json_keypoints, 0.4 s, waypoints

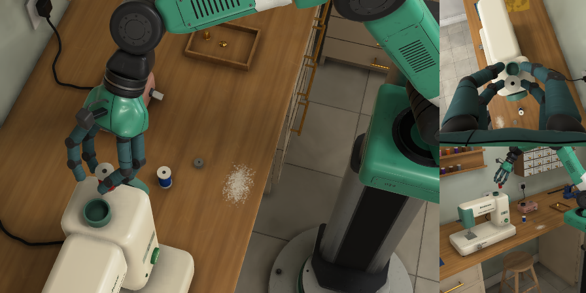R 393 -503 387, 56 -15 -82, -26 -97 0, 25, tips 18 -20 146, 18 20 147, -18 21 147, -18 -21 147. Camera 799 -199 1268, -49 -14 -86, -28 96 1
{"arm": {"points": [326.5, -485.7, 485.3, 399.2, -481.7, 387.3, 387.7, -525.0, 387.2], "thumb": [18.4, -20.4, 146.4], "index": [18.4, 20.4, 146.5], "middle": [-18.4, 20.7, 146.7], "ring": [-18.4, -21.3, 147.2]}}

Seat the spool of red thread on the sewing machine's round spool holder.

{"arm": {"points": [364.7, -494.8, 465.7, 437.7, -490.8, 367.9, 426.2, -534.4, 367.9], "thumb": [18.4, -20.5, 146.4], "index": [18.4, 20.7, 146.6], "middle": [-18.4, 15.9, 145.6], "ring": [-18.4, -15.8, 145.6]}}
